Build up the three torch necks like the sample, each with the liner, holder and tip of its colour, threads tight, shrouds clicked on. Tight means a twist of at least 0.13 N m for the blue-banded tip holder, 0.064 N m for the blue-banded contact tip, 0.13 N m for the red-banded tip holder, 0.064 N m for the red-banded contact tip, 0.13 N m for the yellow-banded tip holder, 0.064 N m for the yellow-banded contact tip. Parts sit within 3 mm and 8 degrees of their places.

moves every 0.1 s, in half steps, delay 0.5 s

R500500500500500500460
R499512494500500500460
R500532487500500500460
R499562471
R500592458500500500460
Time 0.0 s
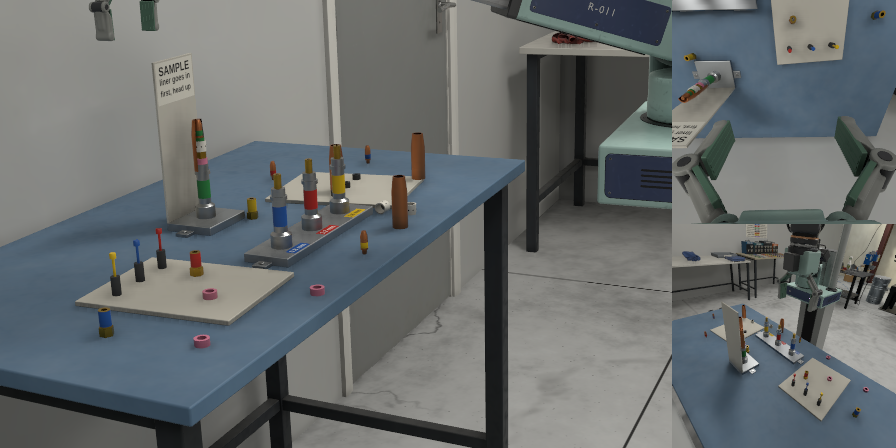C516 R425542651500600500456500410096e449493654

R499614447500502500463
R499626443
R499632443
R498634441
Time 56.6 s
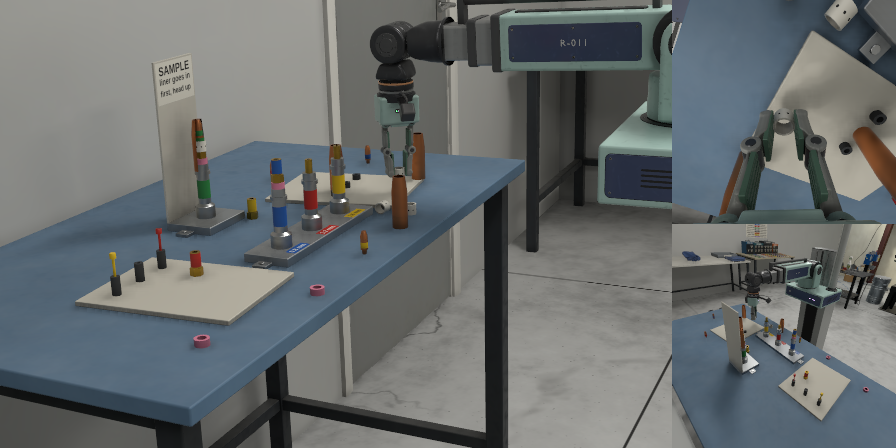C516 R525613730500600500403500478020e548557722

R443446374498460501500
R436446378498456501500
R429446381497454499500
R422444386497456499500
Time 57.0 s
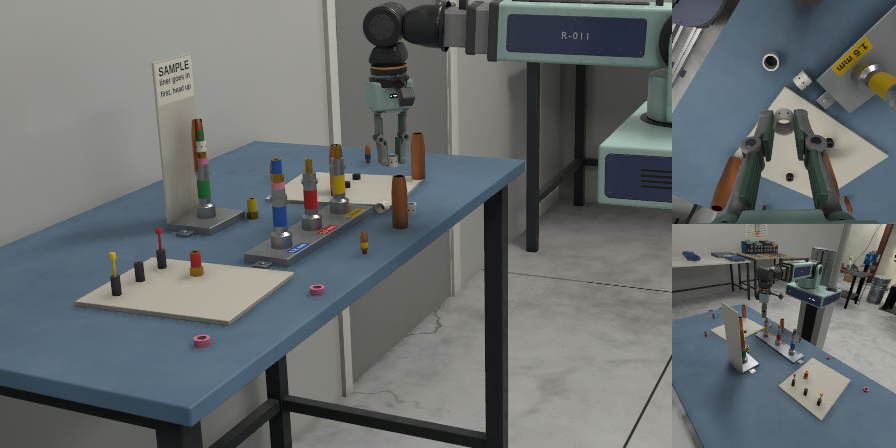C516 R520604711500600501406500466020e544549705

R413446391499458498500
R409448395500462500500
R400452400498466501500
R396456406498472501500
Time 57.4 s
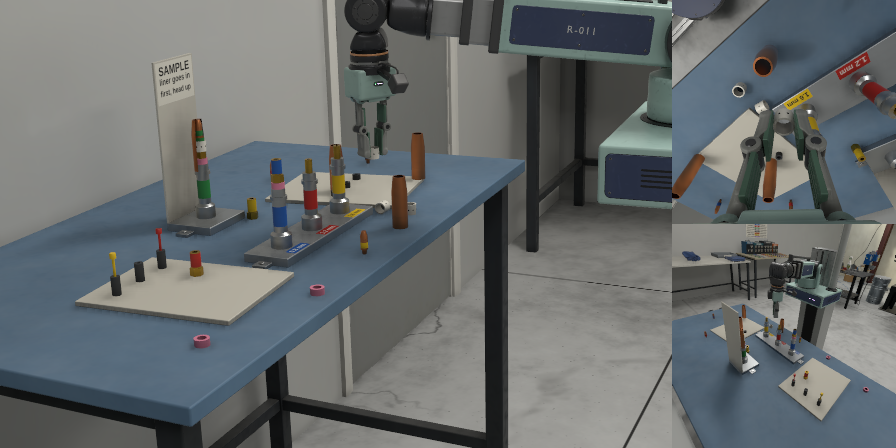C516 R510595691500600501417500444020e535542689

R394468414498478501500
R397482426500484500500
R418504442500488500500
R442518464
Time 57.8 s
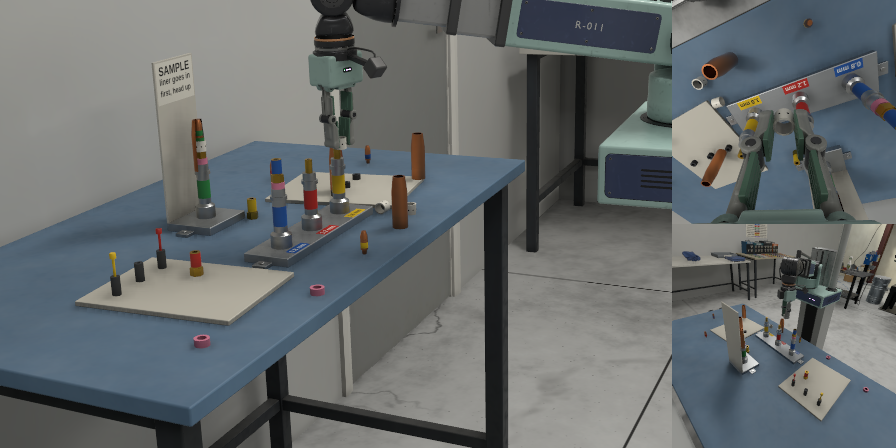C516 R496587674500600501431501427020e520534674

R470520479498496501500
hold
hold
hold
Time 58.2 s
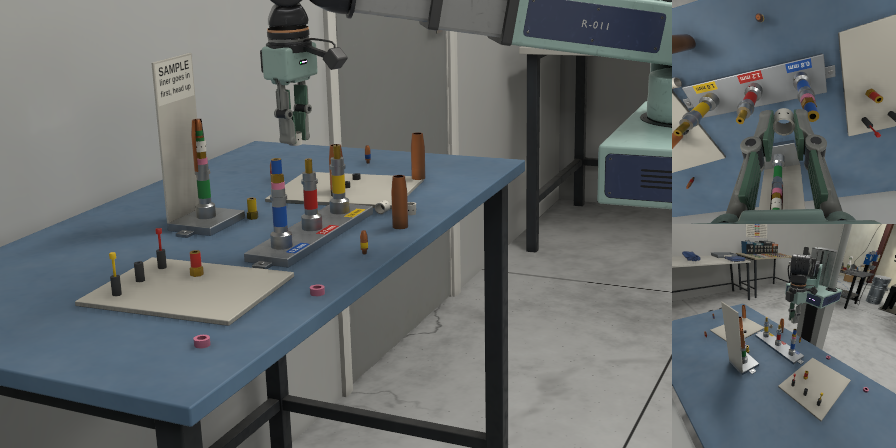C516 R479583661500600501440501420020e503531663

hold
R498506501
R498510501
R498514501
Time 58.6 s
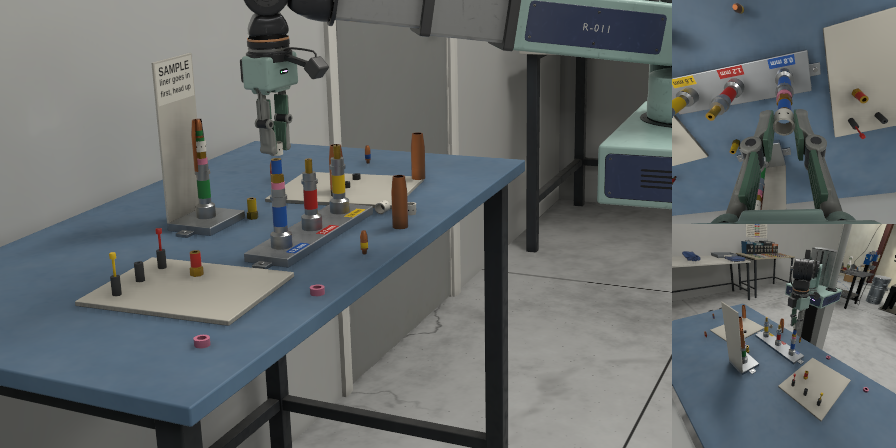C516 R475585658500600500441500419020e500533661

R500514500
hold
hold
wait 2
R500518500
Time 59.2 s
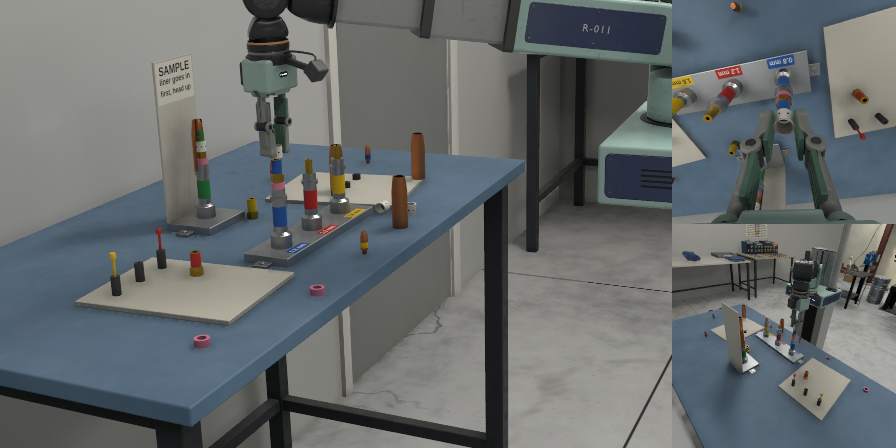C516 R475587658500600500441500419020e500534662

R500532500
R500536500
R500526500
hold
hold
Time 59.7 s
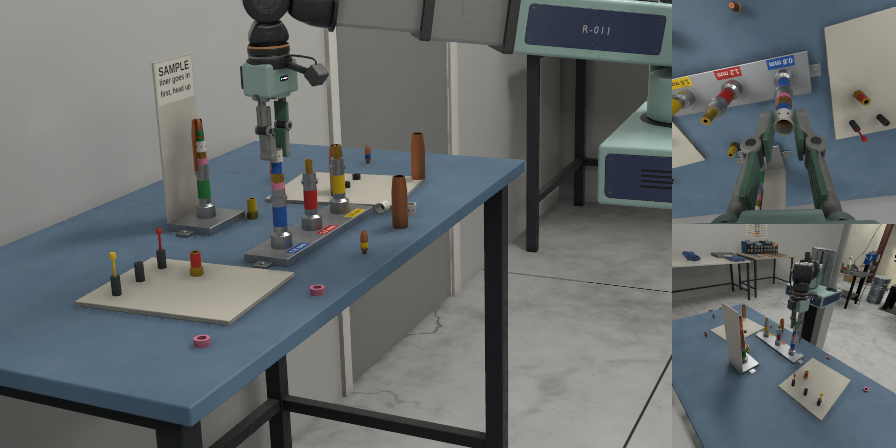C516 R475588658500600500441500419020e500535661

hold
R500502500500500500513
hold
hold
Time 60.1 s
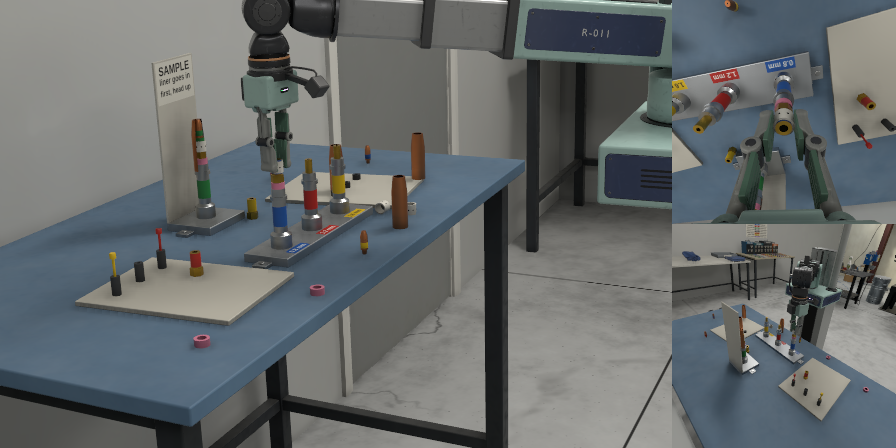C516 R475593658500600500441500419020e500539661

hold
hold
hold
R500476500
R500452504500498500500
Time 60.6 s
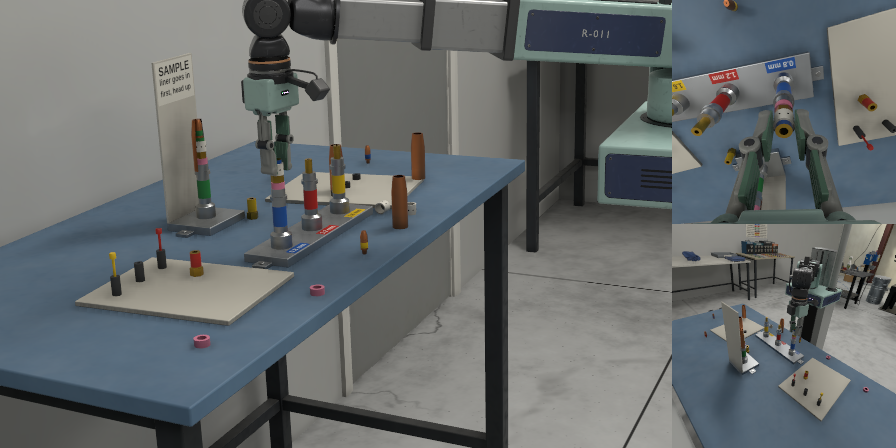C516 R475594658500600500441500419033e500540661

R506438522500494500500
R512440548500490500493
R522458583500486500500
R530478612500480500500
R534496630500474500500
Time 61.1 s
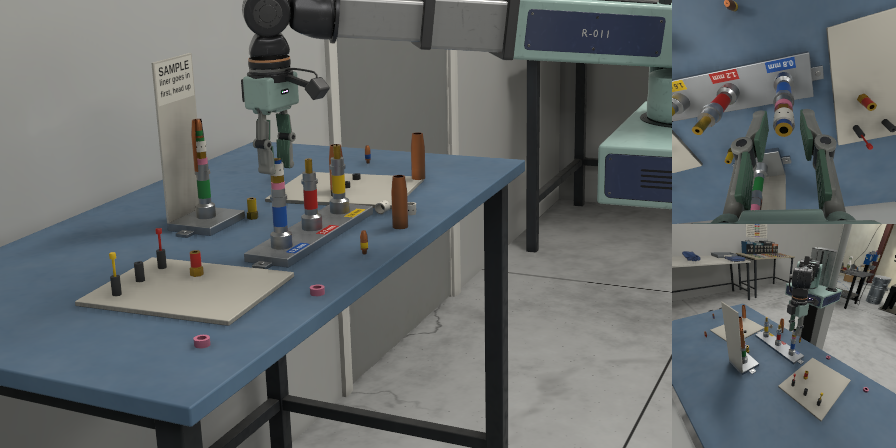C516 R475590658500600500441500419033e500537662

R536508638500468500500
R537516640502462499500
R538520642502456499500
R538524642502450499500
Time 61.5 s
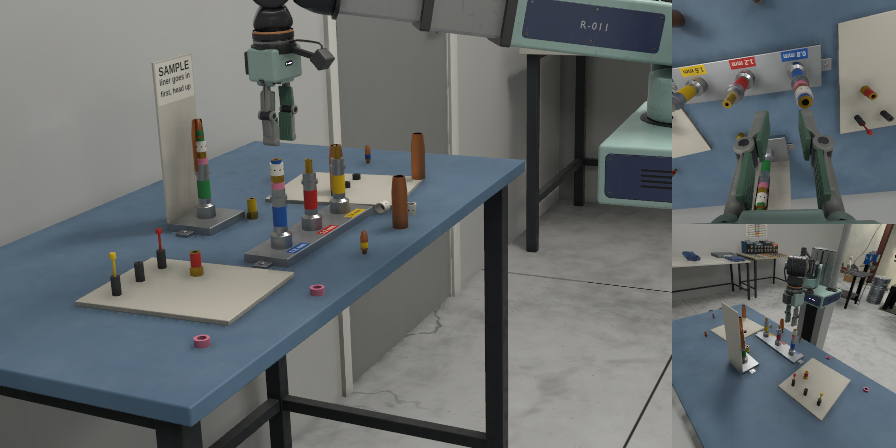C516 R478583669500600500447500415026e503530671

R538524642500444500500
R537524640501436502500
R537524640503430501500
R537524640503426501500
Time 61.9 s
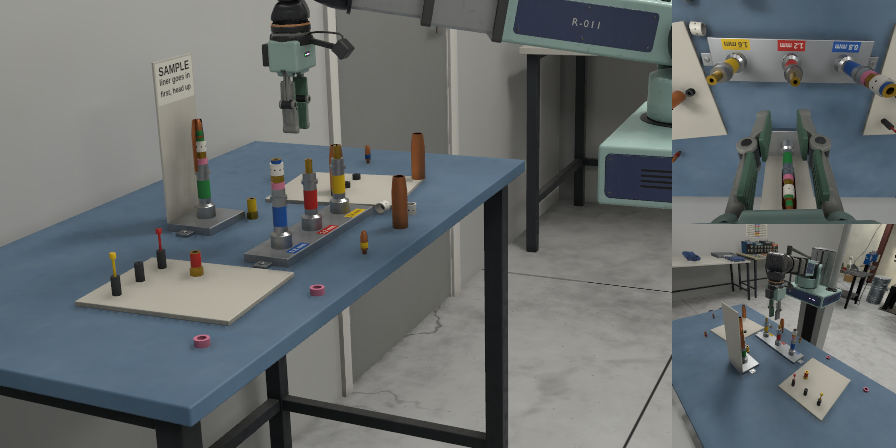C516 R484585692500600499466499406026e509532691

R538526642502424499500
R538526642502422499500
R537524640502422499500
R537524640502424499500
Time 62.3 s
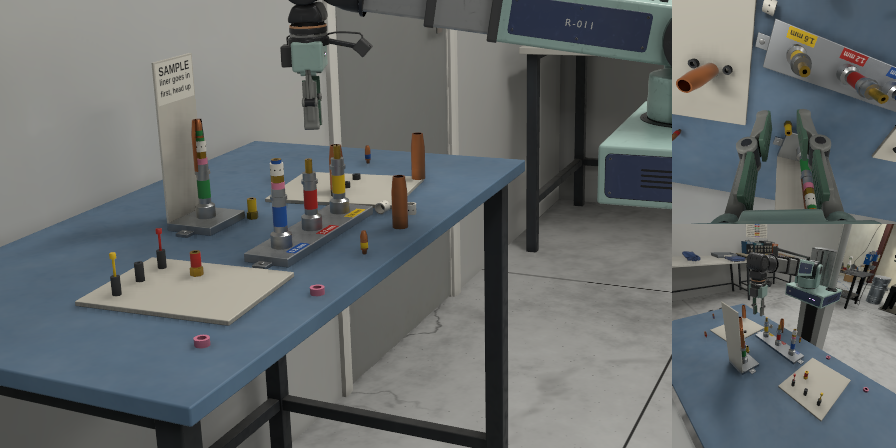C516 R490588715500600499499499400026e514535710

R537524640500426500500
R538526642500432500500
R537524640501438502500
R537526640503446501500
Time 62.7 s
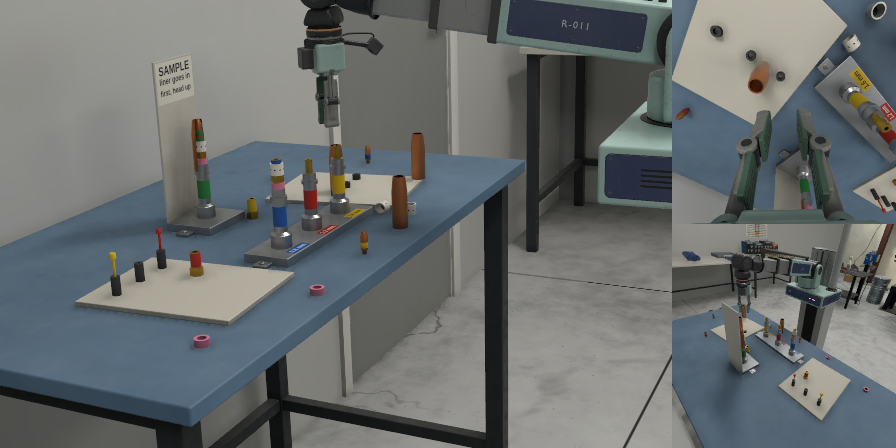C516 R496593739500600500542500409026e519539730

R537528640503452501500
R537532640502458499500
R538536637502464499500
R534544628502472499500
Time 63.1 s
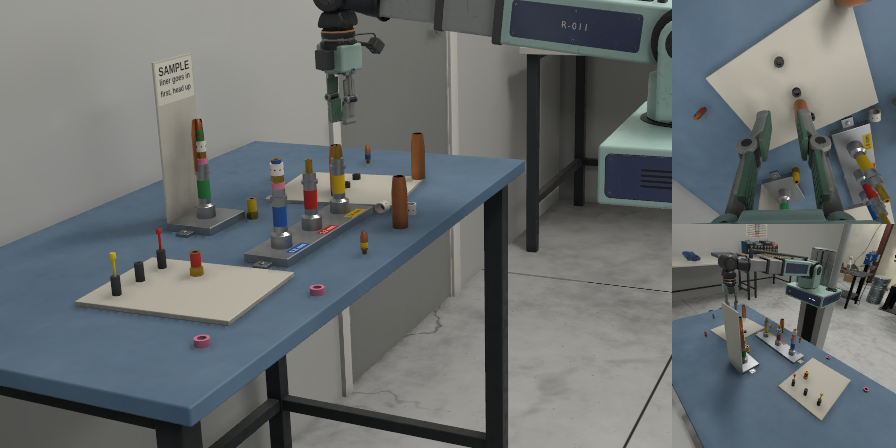C516 R502597762500600499573499432026e524542750

R531552614502478499500
R523554584500482500500
R516548555500488500500
R507534528
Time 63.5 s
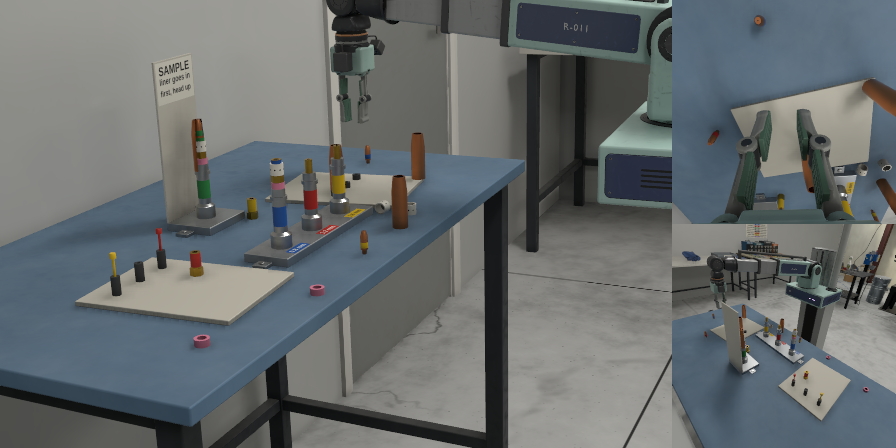C516 R509603787500600500589500455026e528547769

R503518512
hold
hold
hold
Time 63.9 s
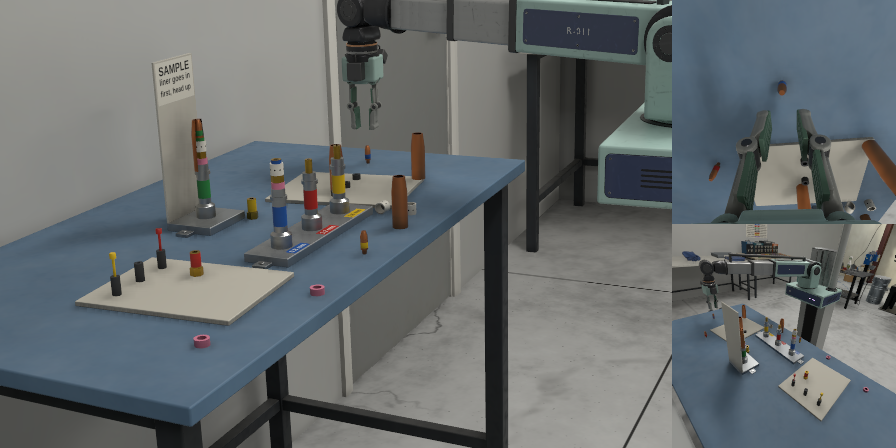C516 R513610800500600499593500463026e531554783

R499516498
R497530499
R497542499
R500542500
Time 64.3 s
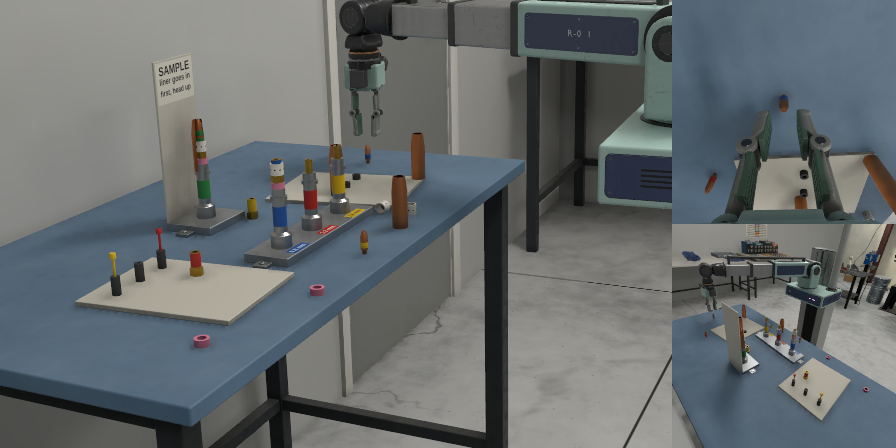C516 R513612802500600500593500464026e531556785

R500540500
R500540500
R500532500
R500524500
hold
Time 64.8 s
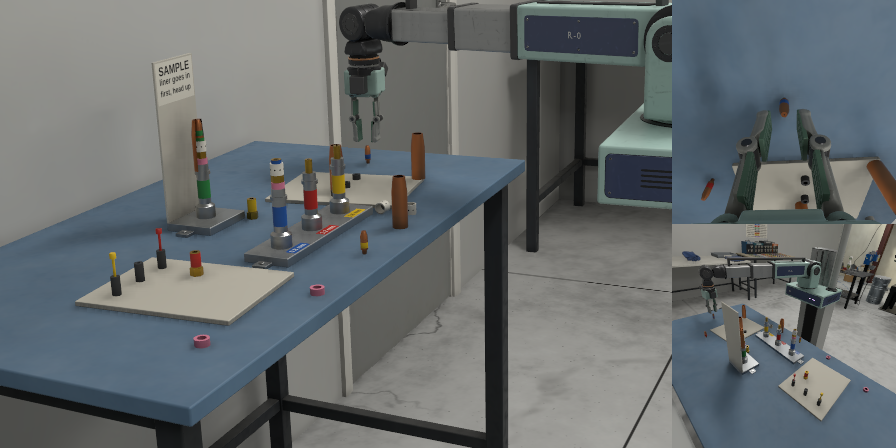C516 R513617802500600500593500464026e531560785

hold
hold
R500500500500498500474
hold
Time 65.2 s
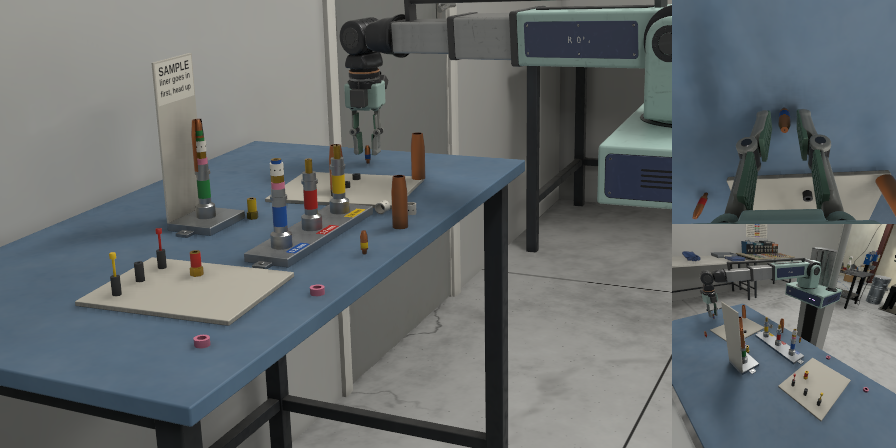C516 R513623802500600500593500464026e531565785

hold
hold
hold
hold
